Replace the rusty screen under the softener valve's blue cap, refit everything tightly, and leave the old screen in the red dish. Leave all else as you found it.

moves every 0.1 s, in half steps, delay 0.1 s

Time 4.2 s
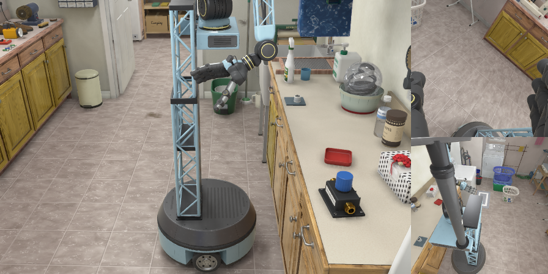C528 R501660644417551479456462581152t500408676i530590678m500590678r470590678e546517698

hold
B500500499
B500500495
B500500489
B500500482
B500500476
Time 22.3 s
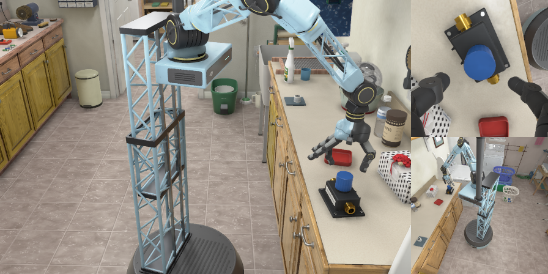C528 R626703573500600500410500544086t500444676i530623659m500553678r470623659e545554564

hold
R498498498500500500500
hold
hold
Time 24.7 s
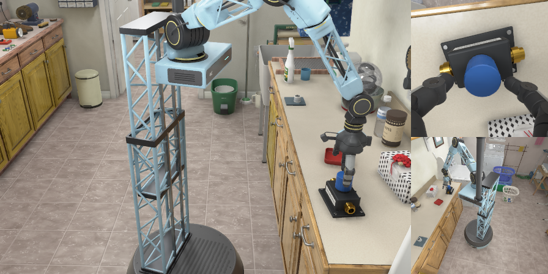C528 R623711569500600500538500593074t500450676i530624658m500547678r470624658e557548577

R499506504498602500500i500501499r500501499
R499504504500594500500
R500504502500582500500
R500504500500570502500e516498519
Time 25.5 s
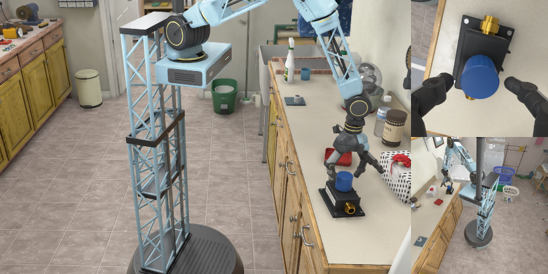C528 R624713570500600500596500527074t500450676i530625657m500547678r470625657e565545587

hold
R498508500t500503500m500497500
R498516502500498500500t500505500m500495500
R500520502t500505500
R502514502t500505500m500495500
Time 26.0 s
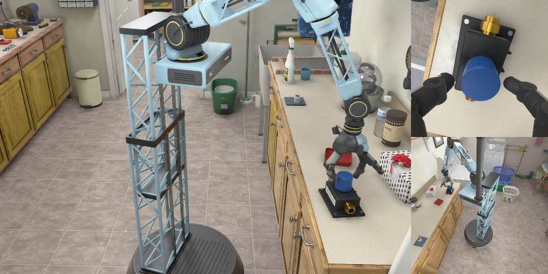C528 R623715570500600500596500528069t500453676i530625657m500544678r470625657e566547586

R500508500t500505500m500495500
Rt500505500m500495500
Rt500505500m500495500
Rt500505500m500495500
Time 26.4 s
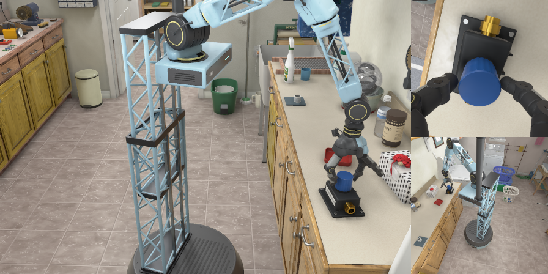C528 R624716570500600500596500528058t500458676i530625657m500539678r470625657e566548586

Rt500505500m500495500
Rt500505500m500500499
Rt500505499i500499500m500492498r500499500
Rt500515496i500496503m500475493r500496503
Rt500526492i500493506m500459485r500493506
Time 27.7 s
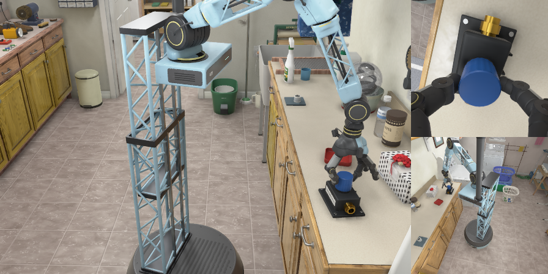C528 R624716570500600500596500528049t500463675i530605671m500535678r470605671e566548586

Ri500492504r500492504
hold
hold
R498506500500496502500i500498501r500498501
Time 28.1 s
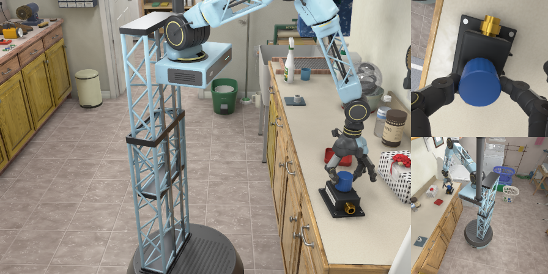C528 R624716570500600500596500528049t500463675i530596675m500535678r470596675e566548586

R498514500500494502500
R498514500500484500500
R498512500500470500500
R498512502500450500500
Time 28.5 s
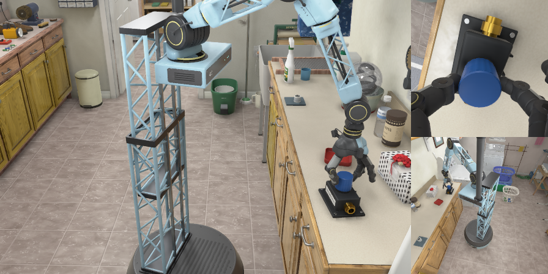C528 R624717570500600500594500534048t500464675i530595676m500535677r470595676e566549585

R498512502500432502500
R498512502500412500500
R498512502500406500500
R498512502502434500500
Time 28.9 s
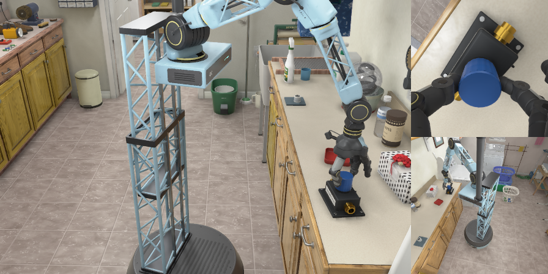C528 R624717570500600499569500572048t500464675i530595676m500535677r470595676e562551579

R498512502502470502500
hold
R498512502
hold
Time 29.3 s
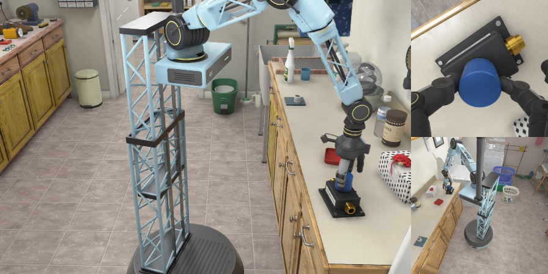C528 R624717570500600500553500585048t500463675i530595676m500535677r470595676e560552577

R498512502500478500500t500525492i500499500m500461486r500499500
R499510504500438500500t500522494m500466489
R501510504502406500500t500519495m500470491
R499508504502394500500t500519495m500472492
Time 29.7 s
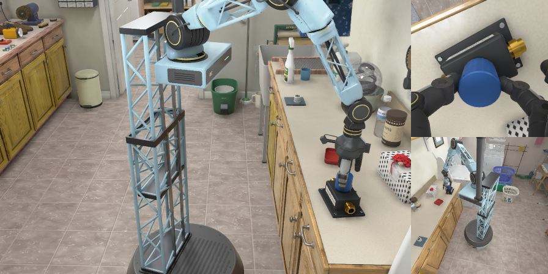C528 R624717570500600499529501596049t500463675i530594676m500535677r470594676e557554573

R499508504502394500500t500518496m500473493
R499508506500396500500
R499506506500396500500t500518496m500474493
R499506506502398500500
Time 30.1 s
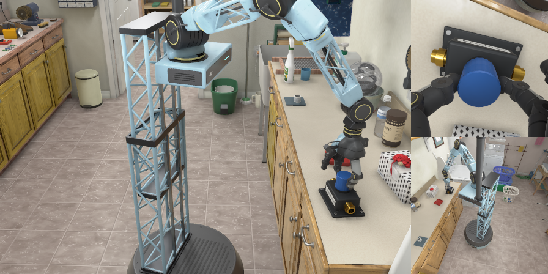C528 R624716570500600499458501591049t500462675i530594676m500535677r470594676e551558566

R499506506502400500500
R499506506502402500500
R500506508502402500500e468540464
R500506508502404500500
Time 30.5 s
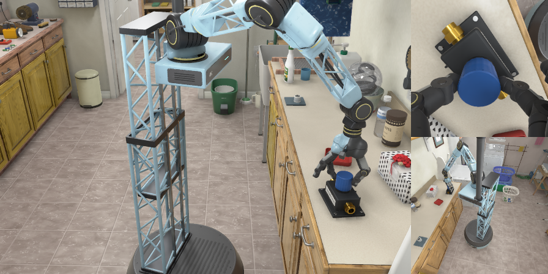C528 R623716570500600499410500544049t500462675i530594676m500535677r470594676e544564559

R498506509502404500500
R498506509500406500500
R498506509500406500500t500517496m500475493
R498506509502408500500
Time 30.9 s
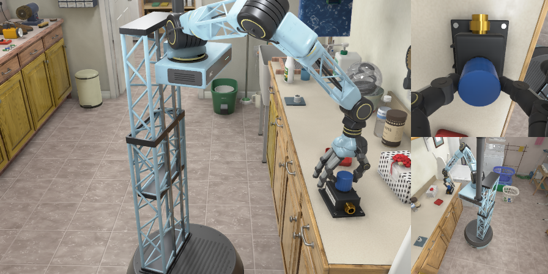C528 R623716570500600499402500480049t500462675i530594676m500535677r470594676e540569554

R498506509502408502500
R495506507502408502500t500517496
R495506507502408500500
R495506507502408500500
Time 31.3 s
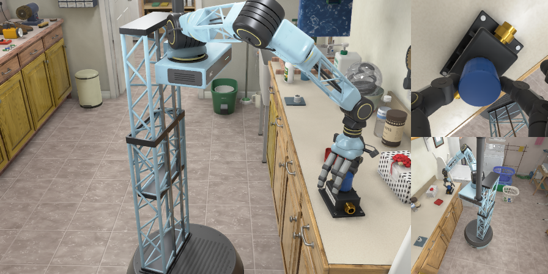C528 R623716570500600500433499426049t500463675i530594676m500535677r470594676e536574551

R495506507502408500500
R495506507500408500500
R495506505500408500500
R495506505502408500500
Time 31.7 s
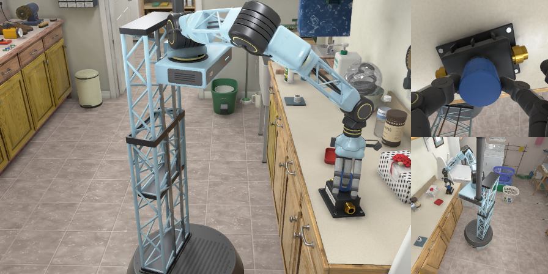C528 R623716570500600499489499401049t500463675i530594676m500536678r470594676e534577549

R496506503502410502500
R496506503502410500500
R496506503502408500500
R496504503502408500500
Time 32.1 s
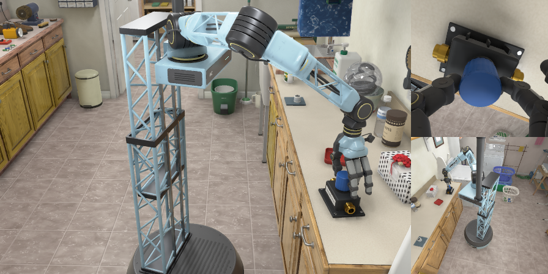C528 R623716570500600499549499413049t500464675i530594676m500536678r470594676e531581547

R498506502500408502500
R498506502500408502500
R498506502500408500500e481536485
R498504502502410500500e469562478
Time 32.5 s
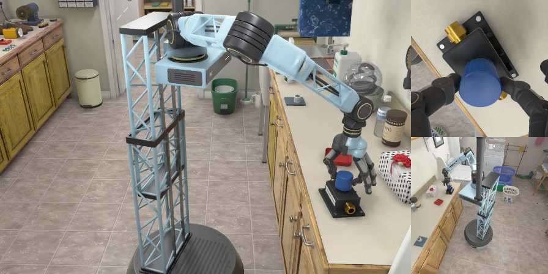C528 R623716570500600499591500459049t500464675i530594676m500536678r470594676e529584545

R500504502502412500500e467566478
R500506502500414502500
R500504502500438500500
hold
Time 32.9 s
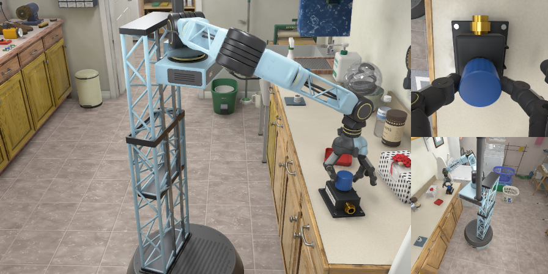C528 R623716570500600500599500517049t500463675i530594676m500536678r470594676e525592542

hold
hold
R500500500
hold
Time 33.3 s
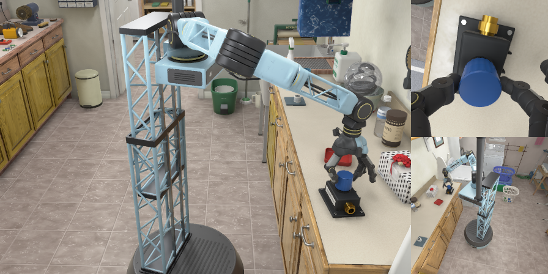C528 R623716570500600500597500523049t500463675i530594676m500536678r470594676e525592542

hold
hold
R500504502500502500500t500511498m500481496
R501506504t500503499m500494499
R501506504500504502500t500499500m500501500
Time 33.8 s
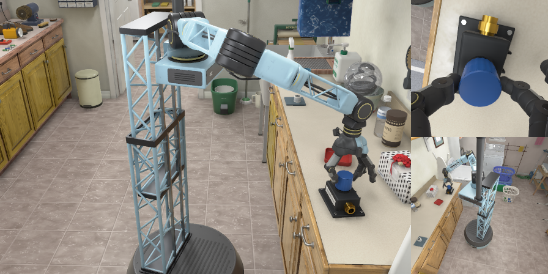C528 R623716570500600500598500522050t500463676i530594676m500536678r470594676e525593542

R500506502500506502500
R500504502500516500500m500501500
R500504502500528500500t500499500m500501500
R500502502500552500500t500497500m500503500
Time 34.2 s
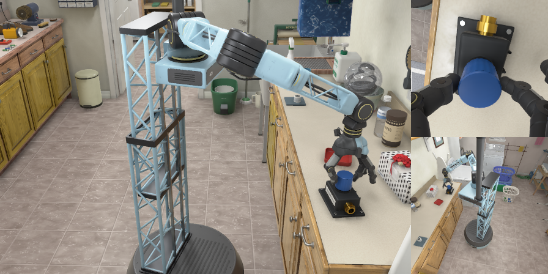C528 R623717570500600500599500514053t500461675i530594676m500538678r470594676e525592543

R500502502500572500500t500494500i500512494m500505500r500511494
R500500502500584500500t500494500i500520489r500520489e509478506
R498500502500588502500i500520489m500502500e531444520
R500498500500590502500t500499500i500518488r500514491
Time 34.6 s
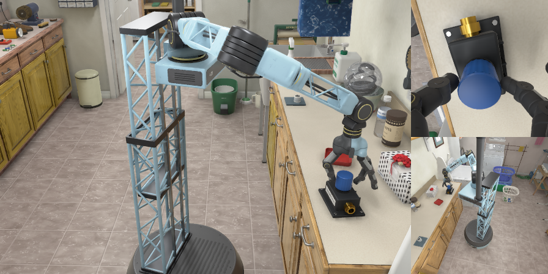C528 R623717571500600500594500465063t500456675i530608669m500542678r470608669e528587544

R502498500498590500500i500512491r500512491
R498500500500590500500i500507494r500510492
R498500498500590500500r500507494
R500500500500590500500i500502498r500504497
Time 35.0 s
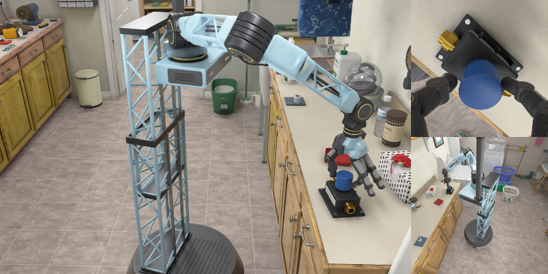C528 R623717570500600500555500417063t500456675i530623659m500542678r470622659e532581547

R500500502500590502500i500502498
R500500500500590502500
R500500498500590500500i500503497
R500500500498590500500
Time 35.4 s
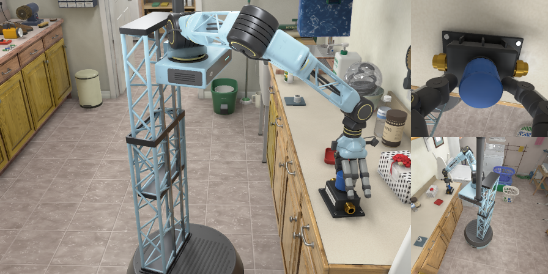C528 R623717570499600500495500400063t500456675i530622659m500542678r470625657e534578549

R498500500498588500500
R500500502500588500500
R500498500500590500500i500504496
R500500500500590500500
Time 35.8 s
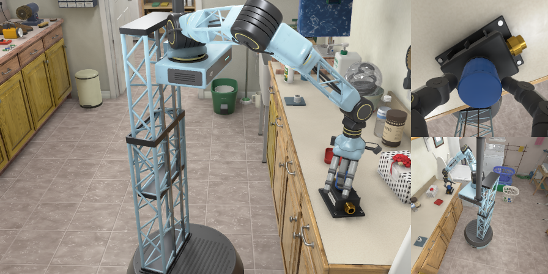C528 R623717570500600500438500422063t500456675i530622659m500542678r470625657e537573551

R500498500500590502500
R500500500500590502500
R500500500498592502500
R500500500498592500500
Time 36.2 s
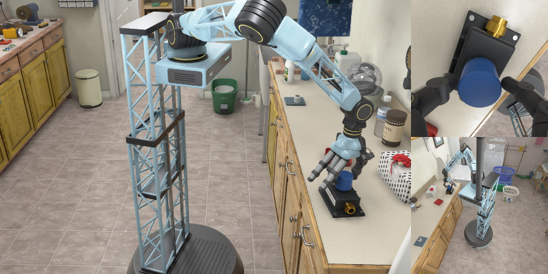C528 R623717570500600500403500474063t500456675i530622659m500542678r470625657e541569555

R500498502498592500500
R498500500500594500500
R498500498500594500500e518480519
R500500498500594500500
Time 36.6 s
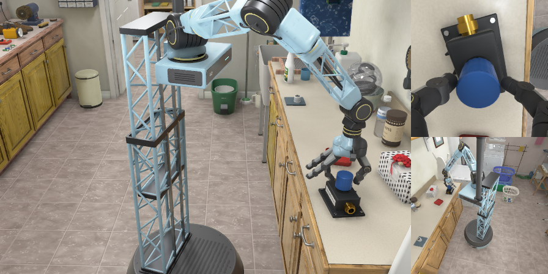C528 R623717570500600500408500539063t500456675i530622659m500542678r470625657e545564559

R500500500500592502500
R500500500500594502500
R500500500498596502500
R500500502498598500500
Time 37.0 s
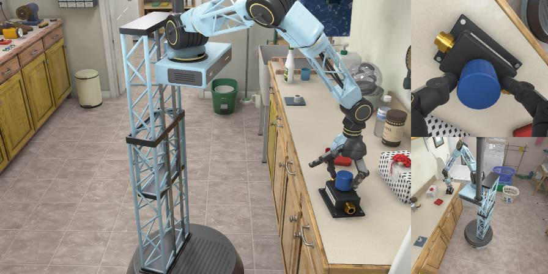C528 R623717570500600500451500587063t500456675i530622659m500542678r470625657e550559564

R500498500498600500500
R498500500500602500500
R500500500500604500500
R500500500500606502500
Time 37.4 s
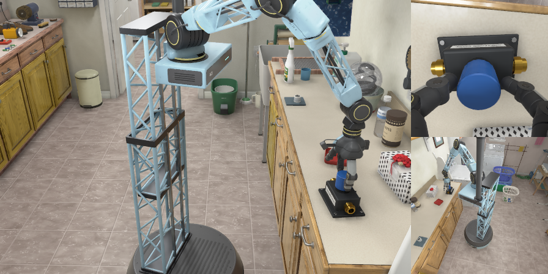C528 R623717570500600500519500598063t500456675i530622659m500542678r470625657e556554572

R500498500500608502500
R500498500498610502500
R498500500498612500500
R500500500498602500500
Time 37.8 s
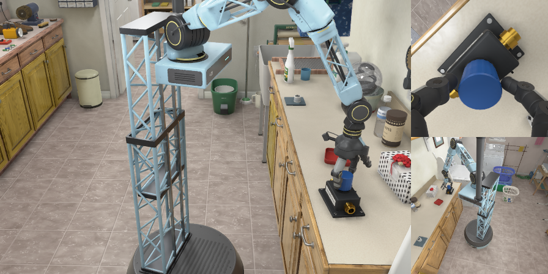C528 R623717570500600500582500557063t500456675i530622659m500542678r470625657e563550581

R500500500500562500500
R500498500500522500500
hold
hold
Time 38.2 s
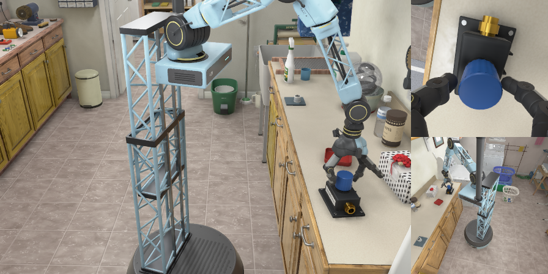C528 R623717570500600500597500523063t500456675i530622659m500542678r470625657e565549585

hold
hold
hold
R500502500
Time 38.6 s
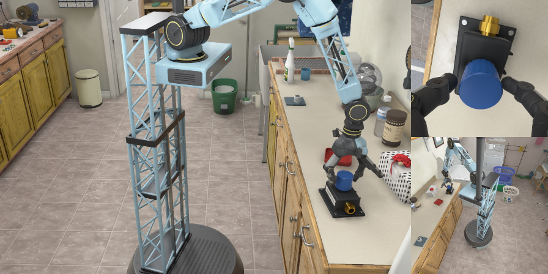C528 R623717570500600500597500523063t500456675i530622659m500542678r470625657e565549585

hold
hold
hold
R500498500500496500500t500502500i500503498m500498500
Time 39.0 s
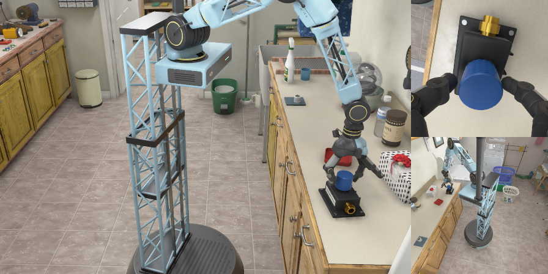C528 R623717570500600500597500523063t500456675i530622659m500542678r470625657e565549584

R500496502500492500500t500505500m500495500
R501494504500488500500
R501494504500486500500t500505500m500496500
R500496502500478500500t500504500m500496500
